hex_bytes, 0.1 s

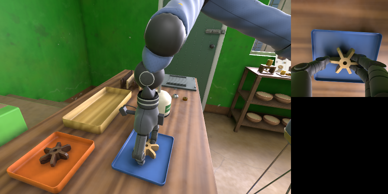R 16 367 334, 1 100 -1, 32 1 95, 54, tips 0 -38 176, 15 38 178, -15 38 178. Camera 394, 2 45 89, 100 -5 0

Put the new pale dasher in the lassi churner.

7FE7FF787800800800BDD800800800800800800800800800
